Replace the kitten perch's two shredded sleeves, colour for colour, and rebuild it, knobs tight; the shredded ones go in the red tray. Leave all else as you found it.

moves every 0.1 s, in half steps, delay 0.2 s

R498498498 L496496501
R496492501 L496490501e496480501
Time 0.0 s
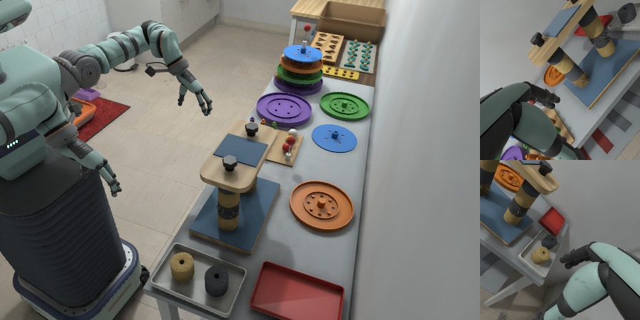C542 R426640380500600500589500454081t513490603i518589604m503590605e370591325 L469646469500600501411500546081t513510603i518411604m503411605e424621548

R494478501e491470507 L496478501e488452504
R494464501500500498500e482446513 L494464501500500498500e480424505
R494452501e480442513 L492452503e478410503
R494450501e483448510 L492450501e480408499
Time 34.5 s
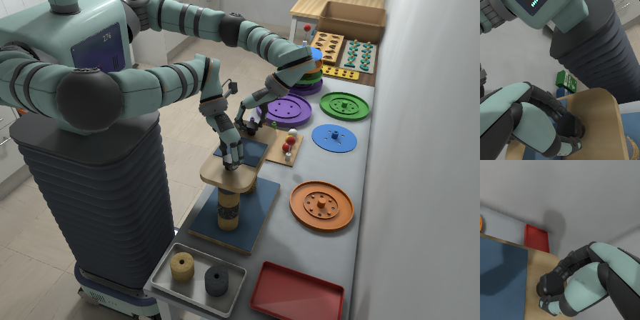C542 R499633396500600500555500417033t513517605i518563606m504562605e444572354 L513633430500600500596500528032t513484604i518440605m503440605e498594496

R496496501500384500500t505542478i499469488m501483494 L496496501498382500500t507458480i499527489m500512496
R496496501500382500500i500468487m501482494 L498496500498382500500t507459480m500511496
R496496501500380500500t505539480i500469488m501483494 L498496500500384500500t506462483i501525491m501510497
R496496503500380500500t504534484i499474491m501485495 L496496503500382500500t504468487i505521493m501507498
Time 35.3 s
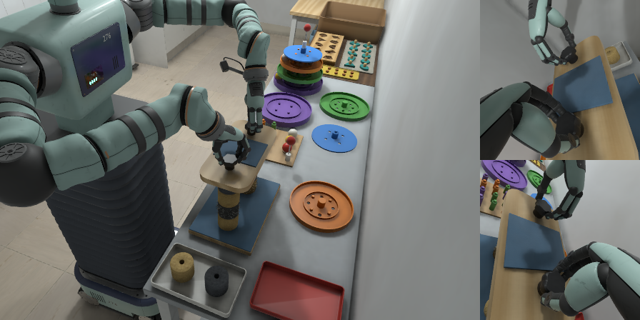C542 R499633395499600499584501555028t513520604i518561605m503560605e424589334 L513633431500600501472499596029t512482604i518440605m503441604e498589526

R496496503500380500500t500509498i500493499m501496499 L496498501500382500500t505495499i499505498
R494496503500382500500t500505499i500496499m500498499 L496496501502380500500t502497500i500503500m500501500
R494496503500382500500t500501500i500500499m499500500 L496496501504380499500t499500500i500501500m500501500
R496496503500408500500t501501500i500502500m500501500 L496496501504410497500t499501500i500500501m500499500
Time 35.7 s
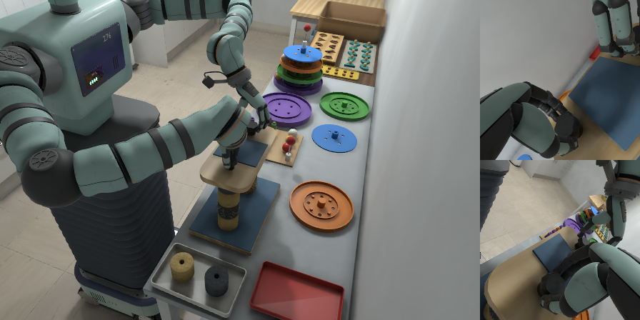C542 R499633395500600500510500599030t512518604i518561605m503560605e434595341 L513633431499600499408499539031t510482604i518438605m504439605e499580515

R496496503500456498500t501500500i500503500m500502500 L496494503504456497500t499501500i500499500m500499500
R497496505498516500500t500499499i500503500m500503500 L497496505504514499500t500502500i500498500m500498500
R497496505496574501500t500498499i500503500m500503500 L496496503502572500500t500503500i500497500m500498500
R496496503498608500500t500493499i500506500m500507500 L496496503500606500500t501507500i500493500m500493500
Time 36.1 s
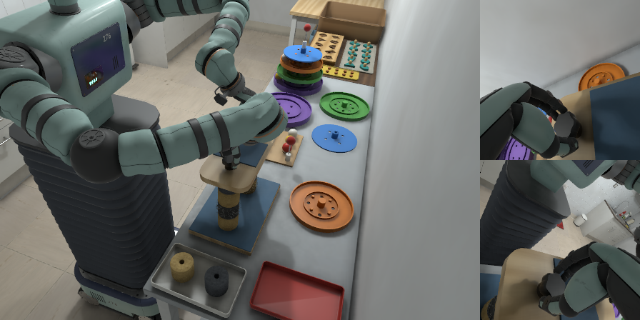C542 R499633395500600501449499586033t513516605i518563605m503561605e445594353 L513633430500600499403499477034t509483604i519437606m504437605e496569497

R496498501500616500500t500494500i500504500m500504500 L499496504500616500500t502506500i499494499m500493499
R498498500500618500500t500496501i500501500 L498498502500618498500t503503500i499498499m500495499
R500496500500618498500t500500501m501500500 L500498502498618498500i499501500m500501500
R498498502500618498500i500499500m501500500 L502498502498618500500i500502500
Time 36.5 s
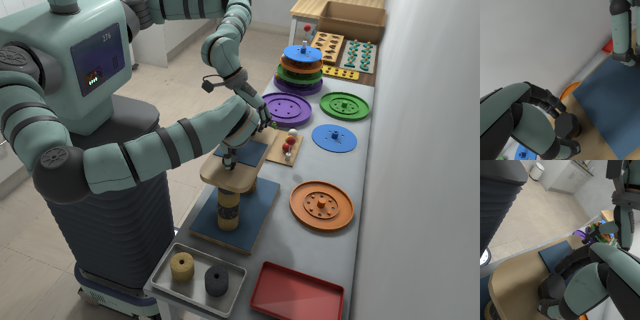C542 R498633395499600499527501596045t513510604i518568605m503567605e429594338 L512633430499600501416499554046t511489604i518430605m504430605e499584519

R496498503502618498500 L502498502498618500500
R498496502502618498500t500501500 L502496502498618500500
R500496502502618498500 L502496502498618500500
R500496502500618498500 L500498500498618502500
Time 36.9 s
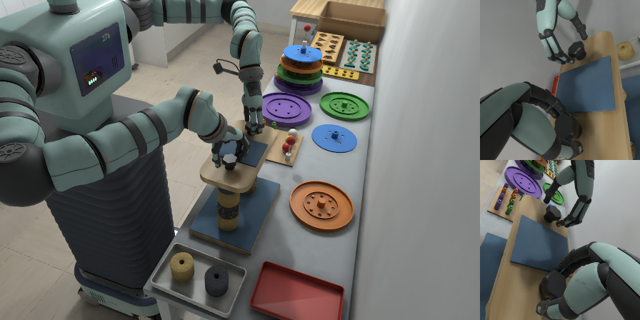C542 R498633395499600499587502549044t513510605i518567605m504567605e424588334 L512633431500600501478499598045t512489604i518432605m504432605e498590525

R500496502500618500500 L498498498500618500500
R498496500500618500500t500505500i500495500m500495500 L496496499500618500500t500495500i500505500m500505500
R496496501498618500500 L496496501500618500500
R496494501496592501500t500505500i500495500m500495500 L496496501500592498500i500505500m500505500
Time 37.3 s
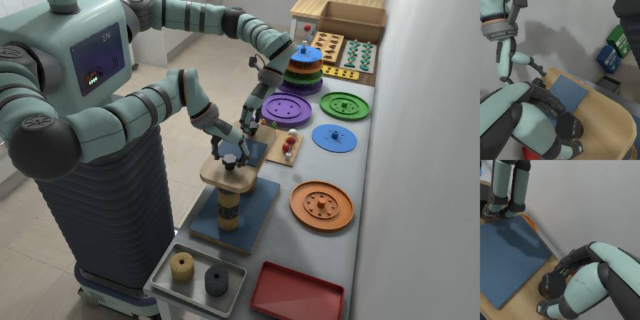C542 R499633396499600501593501464044t513511605i518567605m504567605e435580342 L513633431500600500562500578044t512489604i518432605m504432605e499596512

R498492502496544501500t500505500i500498500m500495500 L496496501500544498500t500496500i500505500m500505500
R496494503498512500500t500504500i500501500m500495500 L494496501502512498500t500501500i500505500m500505500
Rt500504500m500499500 Lt500496500i500503500m500501500
Rt501513497i500490498m500495498 L496496503t502478495i499512497m500505498
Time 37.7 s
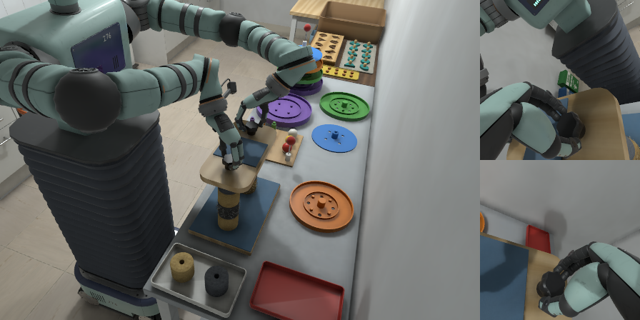C542 R499633396500600500553500415034t513516605i518563605m504562605e445569356 L513633430499600499597502526035t513485604i518438605m504438605e497593494

R496498503500472500500t502528490i499480495m500490496 L498496502502472498500t504461485i499522492m500510496
R496498503500426500500t504539482i499472491m500484494 L498498502502426500500t506456479i499527489m500513495
R496496503502394500500t504539480i499472490 L496496501500394500500
R496496501500384500500t504534485i500474492m501486495 L496496503500384498500t507457479i499529488m501515495
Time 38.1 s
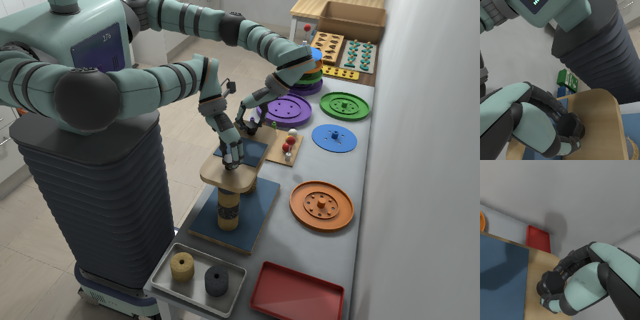C542 R499633396500600500560500420029t513520604i518563605m503561605e444571354 L513633430500600500594500533030t512483604i518441605m503441605e498594496

R496496501500382500500t505535483i500473491m501485495 L496496503500382500500t505461483i500526490m501513496
R496496501500382500500t504532485i501475492m501487495 L496498503498382500500t504466487i500522492m501511497
R496498503502382500500t503526490i500480495m501490497 L496498503498382500500t504473492i498517495m500508498
R496496503502382500500t502521493i501483496m501492497 L494496503498382500500t508481495i495511497m500505498
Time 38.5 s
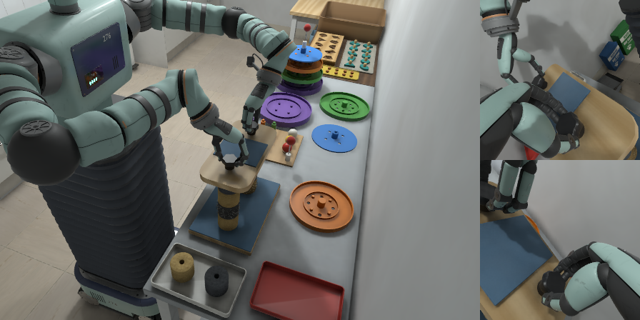C542 R498633395499600499600501490028t512521604i517563605m503561605e430584338 L513633430500600501538498592028t511482604i519441605m503442605e499595518

R496496503502382500500t502517495i499486497m501493498 L494498503500382500500t508487497i497508498m500503499
R497498505502382500500t502514496i499488498 L494498503500384500500t508490498i498506498m501502499
R497498505502382500500t503513497i499489498m501493498 L494498501500382498500t506493499i498506499
R495496505500382500500t503515496i500489498 L496498501500382498500t505489498i498510498m501504499
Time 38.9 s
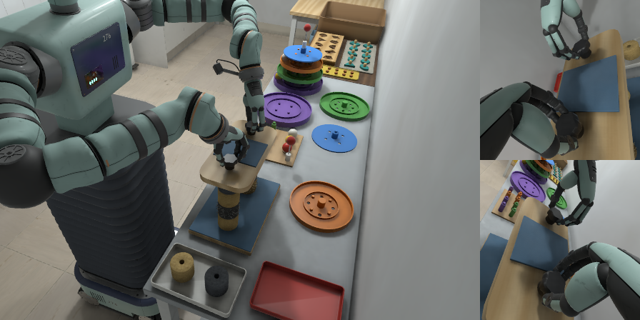C542 R499633395500600499562501579029t511520604i518563605m503561605e427592336 L513633431499600501443499582029t511482604i519440605m502441605e498583523

R494496503500382500500t502508498i500495499m500497499 L496498501500382498500t501495499i499505499m500503499
R494496503500382502500t500501500i500501500m500501500 L496498501502382500500t498500500i501500500m500501500
R494496503498408500500t501500500i500502500 L496496501502408498500t498501500i501499500m500499500
R494496503498454498500t501500500i500503500m500502500 L496496501502454498500t499502500i500498500m500498500
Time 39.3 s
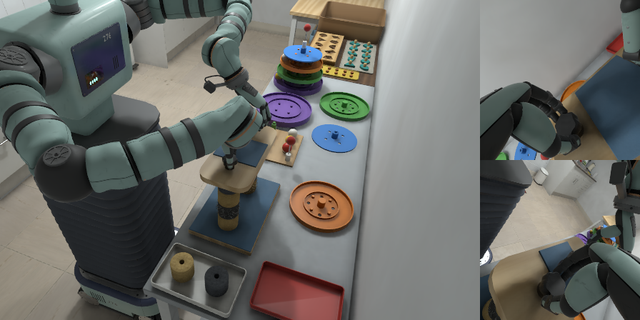C542 R499633395500600501478499598030t511518604i517562605m503560605e441594349 L513633430499600499400499508030t513483604i518439605m502440605e498572503

R495496505498514500500t499500500i500503500m500503500 L494496503502514500500t500502500i500498500m500498500
R497496505498574502500t499499500i500503500m500503500 L496498503502572500500t500503500i500497500m500498500
R498496502498606500500t500493500i500506500m500506500 L496498503500606500500t500505500i499494500m501494500
R498498502498616500500t502493500i500504500m500504500 L499496504500616500500t501504500i499495500m501494500
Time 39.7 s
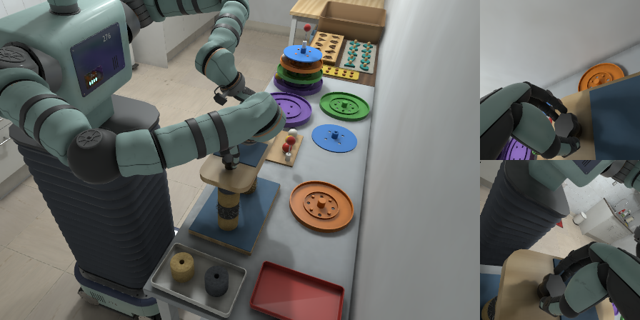C542 R498633395500600501464499593036t511515604i517565605m503563605e440595348 L513633430499600500400499493036t511485604i519436605m502437605e498573504

R498498500500620500500t502495500i500501500e434480446 L501496504498620498500i499498500m501496500
R498498500500620498500t501499500 L500496502498620498500m501499500
R498496500500618498500t500501500 L500496502498618500500m500501500
R498496502502616498500 L502498502498618500500m500501500
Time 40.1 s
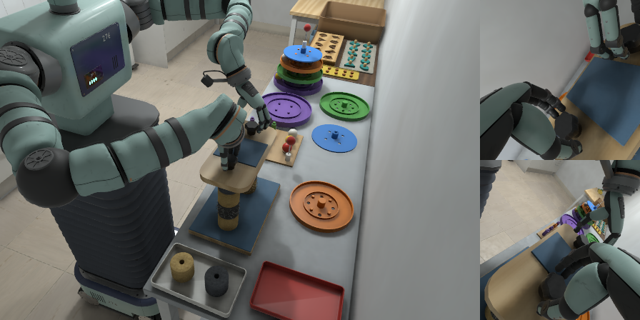C542 R498633395499600499538501592046t512509604i517569605m503568605e429593338 L512633430499600501423499564044t512489604i518432605m503431605e499583519

R498496502502616498500t500501500 L504498501498616500500
R500496502502618500500t500501500 L502496500498616500500
R500496502500618500500 L498496498498618500500
R500496500500618498500 L496498501498618500500
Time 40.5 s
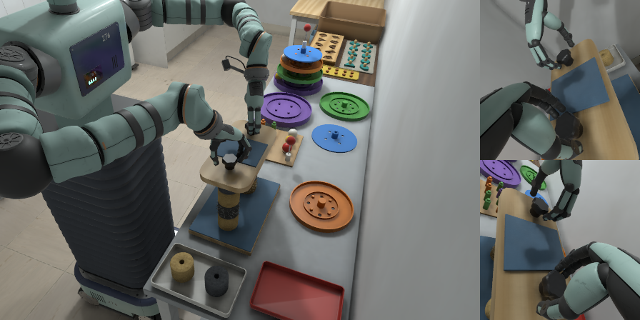C542 R498633396499600500598501518045t513510604i517568605m503568605e428582337 L513633431500600501511498599044t512489604i518432605m503432605e498593521

R498496500498618498500t500505500i500495500m501495500 L496496501500618500500t500495500i500505500m500505500
R498496502498618500500 L496496501500618500500
R498494500496592501500t500505500i500495500m500495500 L496496501500592498500i500505500m500505500
R496494501496544501500t500504500i500495500m500495500 L496496501502544498500t500496500i500505500m500505500
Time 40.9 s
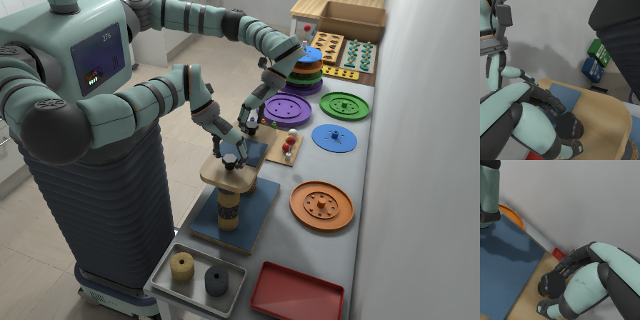C542 R498633396500600501576501435040t513513605i517566605m503565605e442572351 L513633431499600500585501553040t512487604i518435605m503435605e498594500

R496494501498512500500t500504500i501500500m500495500 Li500505500m500505500
Rt500504500i500501500m500499500 Lt500497500i500503500m500501500
R496496503500474500500t500507499i500495499m500497499 L496496501502474498500t502479495i499513496m500505498
R496498503500426502500t502523493i499483496m500492497 L498498502502426498500t504463485i499523491m500510495
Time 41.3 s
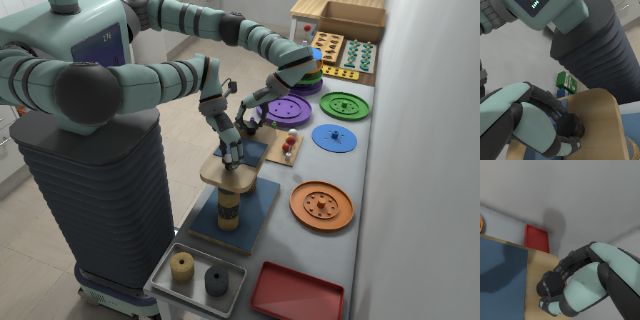C542 R499633395500600500552500415033t513516605i518563605m503561606e445568357 L513632430499600500597501525032t513485604i518439606m503440605e497593494

R496498503500394502500t503532488i499476493m500487496 L498498502500394500500t506456479i499528488m501513495
R496498503500384500500t503533486i499476492m501487495 L496496503498384500500t507458479e505504606
R496498501502382498500t504535484i500473491m501486495 L496496503498382500500t507457478i499530487m501514495
R496496503502382500500t504538481i500471489m501485494 L496496503500382500500t507461482i500527490m500513496
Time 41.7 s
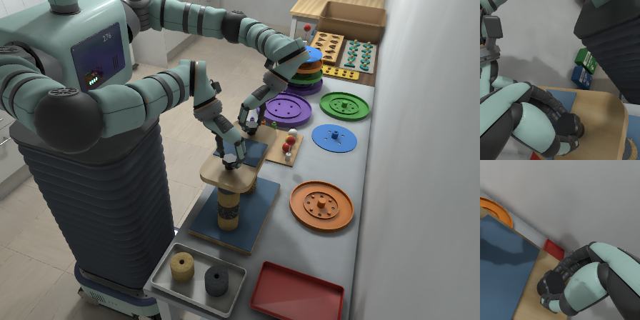C542 R499633396499600500585501448029t513520604i517562605m503561605e438576346 L513633430500600501575499567028t511482604i518441605m503442604e499595507

R496498503500382500500t504537482 L496496503500382500500t506466486i500523492m500510497
R497498505502382500500t505532486i496477492m501486495 L496496503498384500500t506473491i501518495m500508498
R497496505502382500500t508524491i494482494m501490497 L494498503498384500500t503480495i503514497m501504499e501460492
R497496505502382502500t509517495i494487497m501493498 L494498501500382500500t504487497i499509498m501503499
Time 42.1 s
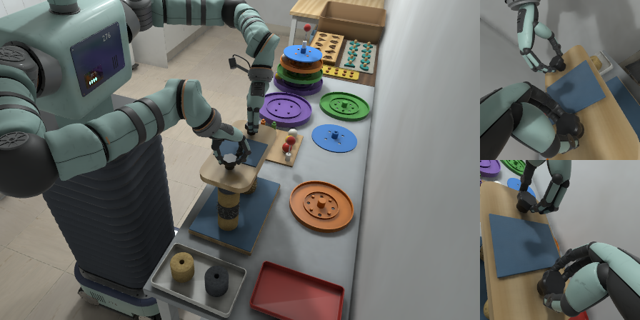C542 R499633395499600498590501544026t508522604i524560605m503561605e424586334 L513632431500600502483498599028t512482604i517440605m503442605e498586526

R497496505502382502500t508513497i496489498m501495499 L494498501500382498500t504491498i499507498m500503499
R495496505502380500500t507511497i497491498m502496499 L494498501500382498500t505493499i499506499m500502500
R493496505500380500500t502506499i499495499m501498500 L494498501502382500500t502496500i500503500m500501500
R493496505500380500500t497501500i501500500m500499500 L494498501502382500500t499500500i500501500m501500500
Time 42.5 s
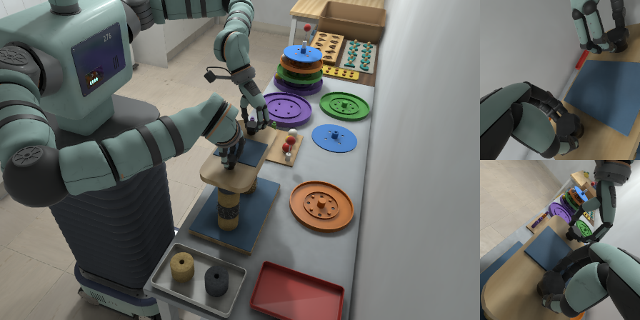C542 R499633395500600500523500597029t512519604i518562605m502560605e433594341 L513632431499600500413499550030t511483604i518440605m503441605e499577514

R494496503500408500500t497501500i502501500m499501500 L496496501504408497500t499500500i501500500m500499500
R496496503498456500500t497501500i501502500m499502500 L496496501504456497500t500501500i500499500m500499500
R496498503498514500500t498500499i501503500m500503500 L496496501502514500500t501502500i500498500m500499500
R497498505498572500500t499499499i501503500m500503500 L496498503502572500500t501503500i500498500m500498500
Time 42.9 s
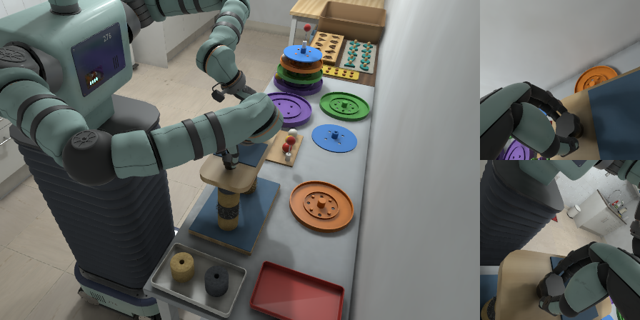C542 R499632395500600501451499587033t512516605i518562605m502561605e445593352 L513632430500600499402500479033t509484604i519438606m503438605e496567497

R497498505498606500500t500492499i500507500m500507500 L496498503500606500500t501508500i500493500m500493500
R496496503498616500500t502493500i499505500m501505500 L498496502500616500500t502506500i499493499m500492499
R498496500500620500500t502495500i499502500m501503500 L499496504500618500500t502503500i499496499m500495499
R498496500502618498500t502500501i499499500 L499498504498618500500i499501500m500500499
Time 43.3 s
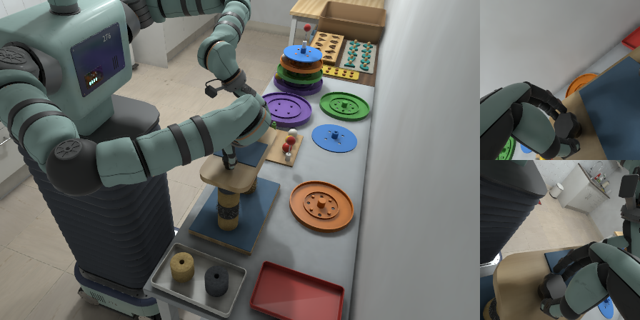C542 R498633396500600499505501600042t511512604i519567605m502566605e433594340 L513632430499600501406499534042t511488604i519433606m503433606e499578514

R498498500502618498500 L500498502498618500500t501499500m500502500
R498498502502616500500 L502496502498618500500
R498496502502616500500 L504496501498618500500
R500496502500618498500 L502498500498616500500
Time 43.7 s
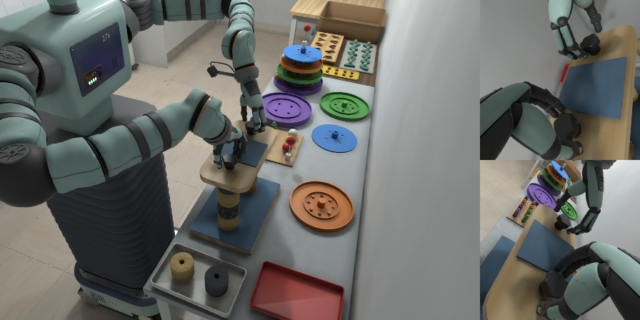C542 R498633395499600499581501558045t513510605i518568605m503568605e424586334 L512632431500600502468498595045t512490604i517432605m503432605e498587525

R500496502500618498500 L498498498498618500500
R500496500500620498500 L498496498498620500500
R500496500498620500500t500505500i500495500m500495500e575440575 L496496501500618500500t500495500i500505500m500505500
R498496500498618500500t500510500 L496496501500618500500m500510500
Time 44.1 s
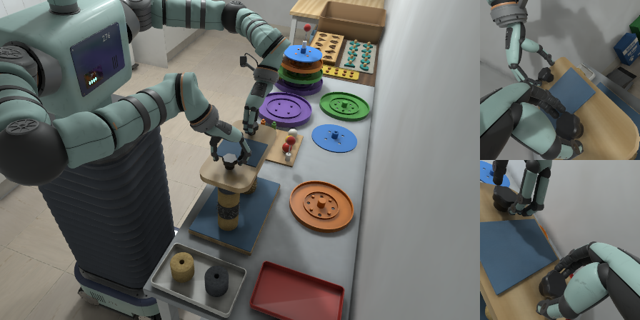C542 R498633396499600501599501485044t513511605i518568605m503568605e431580339 L513632431500600501544499590044t513489604i517433605m503432605e499594517

R498494500496590501500t500505500i500495500m500495500 L496496501500592498500i500505500m500504500
R496494501496544501500t500505500i500498500m500495500 L496498501502544498500t500496500i500506500m500504500
Rt500500499i500499500m501500500 Li500503499m500501500
Rt501518496i499489498m500495499 Lt501481496i500513497m500506499
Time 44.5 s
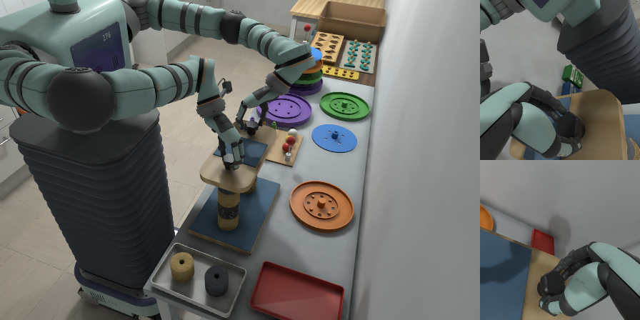C542 R499633396500600500554500416034t513517605i518564605m503563605e445567357 L513632430499600499596501526034t513485604i517438606m503439605e497592494

Rt503534487i499477493m500490496 Lt503467489i500521493m500511497
R498496502500474500500t505543478i499469488m500485494 L496496501500474498500t504460482i499525490m501513495
R498496502500426500500 L496496501502426500500i499525490m501512495
R498496500500394500500i500469488m501485495 L496496501500394500500t505460481i499527489m501514495
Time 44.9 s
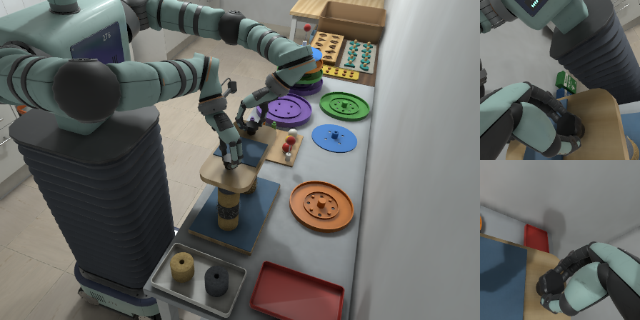C542 R498632396500600500553500415029t513520604i518563605m503560605e445567357 L513632431500600500597500525030t513483604i518440605m503441605e497592494

R496496501502384500500t506538481i500471490m502486495 L496496501500384500500t504465486i500523492m501512496
R496496501500382500500t505533485i501475492m502488496 L496496503500382500500t504467487i499522493m501511497e499486595
R496498501500382500500t504527490i502479495m502491497 L498496502498382500500t504472491i499517495m500509498
R496498503500382500500t503520493i501484496m501493498 L496496503498382500500t503479494i499513497m500506498
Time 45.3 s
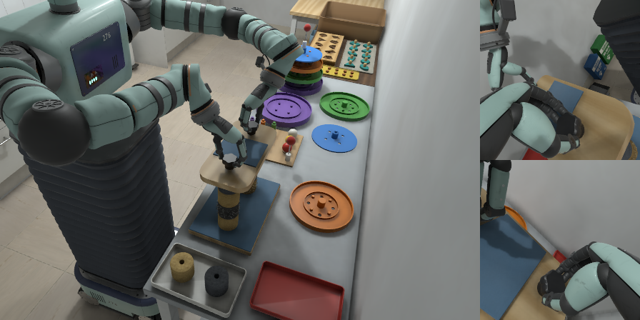C542 R498632395499600500598501479028t512521604i516563605m503560605e430581338 L513632430500600502548499587029t512483604i518441605m503442605e499593518

R497498505500382500500t502515496i500487498m500494499 L496498503498384500500t503484497i498509498m500505499
R497498505502382500500t502512497i500488498m500495499 L494498503500384500500t503489498i498507499m501504499
R497498505502382502500t503512497m500494499 L494498503500382500500t504491499i498505499m501503499
R497498505500382502500t503513497 L496498501500382500500t504494499i499505499
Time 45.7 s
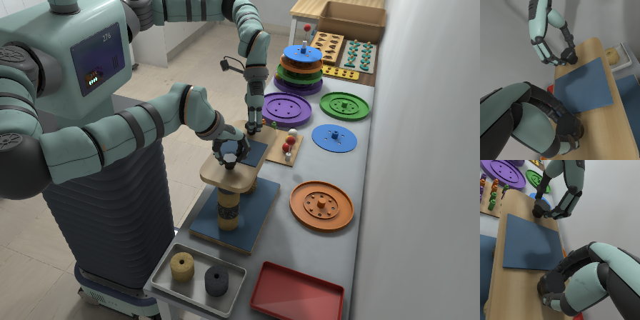C542 R499632395500600499578501563029t511520604i518563605m503561605e425587334 L513632430500600501463499593030t511483604i519440605m503441605e498582525

R495496505500380500500t504519495i500485497m501493498 L496498503500382498500t505490498i499508498m500505498
R495498505500380500500t504528490i500479494m501491497 L496498503502382498500t504482496i499513497m500508498
R494498503500380500500t505530489m501491497 L496498501504382499500t504473491i499519494m500511497
R494496503500408500500 L496494501504408497500t504463484i499526490m501514495
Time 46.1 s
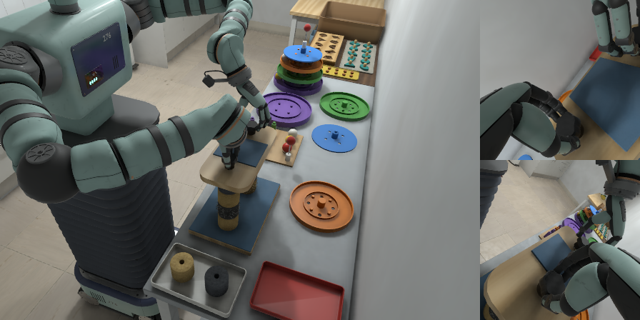C542 R499632395500600500511500599029t511519604i518562605m503560605e433593341 L513632431499600499408499540031t513483604i518439605m503440605e498575514

R494492503498454500500t506528490i498482494 L494490501502454498500
Rt506527491i498483495m500492498 Lt503465485i500525491
Rt506523493i498485496m500494498 Lt503468488i501523493m501512496
Rt505521494i499487497m500495499 L496494503t502473491i500520494m501510497
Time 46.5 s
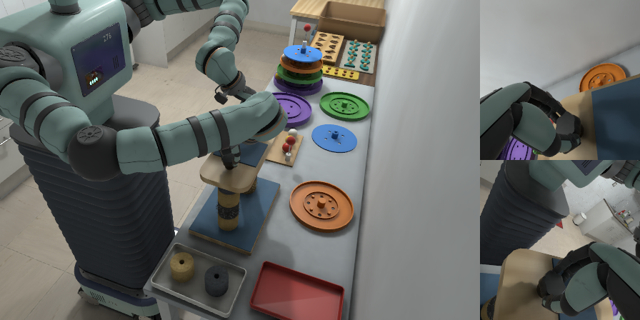C542 R499632395500600501450499586028t511519604i519561605m503559605e445592352 L513632430500600499403500477028t514481604i516440605m502441605e495565497

Rt504518495i500489497m500497499 Lt501481494i498515496m501508498
Rt503515496i500490498 L496496501502500500500t500486497i498511498m501506499
Rt502514497i500491498m501498500 L496496501t499494499i499506499m501503499
Rt503516496i499490497m501497499 Lt499495499i499506499
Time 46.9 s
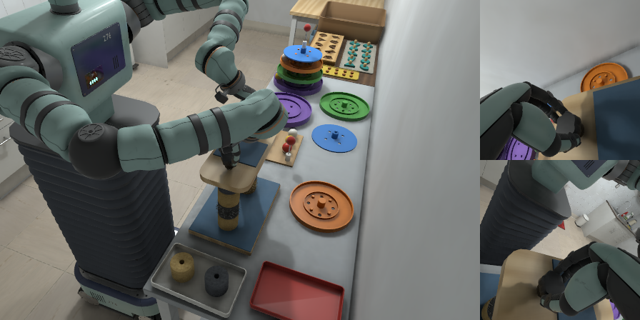C542 R499632395501600500449500586029t513519605i517561605m503559605e445592352 L513631430500600499403500476029t514482604i518440605m503441605e495565496

R496488503498510500500t503525493i499484496m501494499 L496488503500512500500
R496474503498528500500t504529490i499482495m500493498 L496472503500530500500t500489498i499509498m501505499
R493468495500538500500t504532488i500480494m500492497 L499468506500542500500t501481496i499514497m501508498
R495474478500536500500t504530489 L508476513500544500500t502477494i499515496
